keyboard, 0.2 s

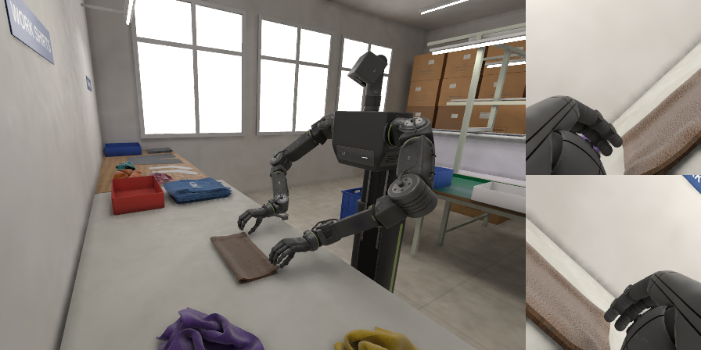R -57 478 974, -52 79 -33, -67 -62 -42, 35, tips 13 16 104, 18 63 105, 3 63 105, -11 64 102, -23 64 92. L 60 478 744, -57 79 -23, 73 62 30, 34, tips 12 -16 105, 18 -63 105, 4 -63 105, -11 -63 102, -23 -65 92. Base. Camera 514, 1 24 97, 100 -3 0

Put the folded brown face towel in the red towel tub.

R> d4 r23 w3 L> d4 r24 w1
